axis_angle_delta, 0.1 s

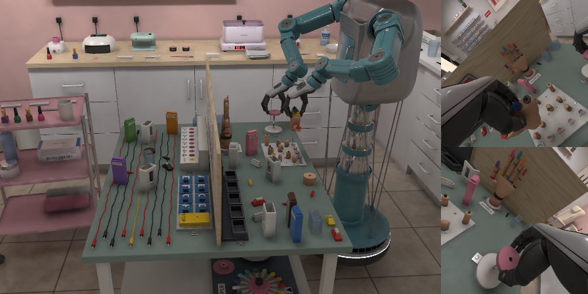R 417 -12 107, -1 1 -100, 100 0 -1, 50, tips 16 12 124, 22 76 125, 4 76 125. L 377 253 202, 0 0 -100, -100 0 0, 25, tips 15 -25 124, 22 -64 125, 4 -65 125. Base. Camera 767 1959 921, -4 -89 -45, -100 5 0

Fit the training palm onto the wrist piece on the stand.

right position: 0.0 0.0 -0.5; rotation: 0.12 -0.95 -0.29 0.1; gripper: 3.5; thumb: 0.1 0.8 -0.1; index: -0.1 -0.5 -0.1; middle: 0.0 -0.3 -0.1
left position: 0.0 0.0 0.1; gripper: 1.0; thumb: 0.2 -2.0 -0.6; index: -0.1 1.3 -0.4; middle: 0.0 0.8 -0.3
base: 0.0 0.0 0.0
